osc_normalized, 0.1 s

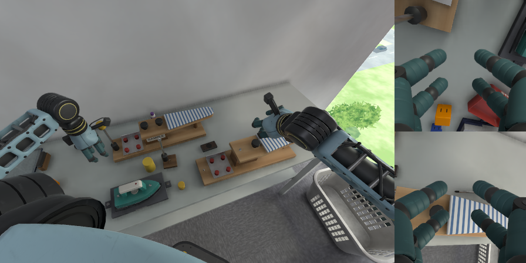R 555 -30 1047, 66 27 -70, 67 -64 38, 26, tips 19 -21 131, 19 21 131, -19 21 131, -19 -21 131. L 284 487 933, 1 -1 -100, -52 -85 1, 28, tips 19 22 131, 19 -22 131, -19 -22 131, -19 22 131. Base. Head 23 52. Camera 122 31 1469, 57 24 -79, 39 -92 0

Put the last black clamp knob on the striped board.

[-0.001, -0.002, 0.007, 0.023, -0.043, -0.003, 0.55, 0.000, 0.000, 0.000, 0.000, 0.000, 0.000, 0.000, 0.000, 0.000, 0.000, 0.000, 0.000, -0.008, 0.148, -0.024, 0.000, 0.000, 0.000, 0.50, 0.000, 0.000, 0.000, 0.000, 0.000, 0.000, 0.000, 0.000, 0.000, 0.000, 0.000, 0.000, 0.000, 0.000, 0.000, 0.000, 0.000]
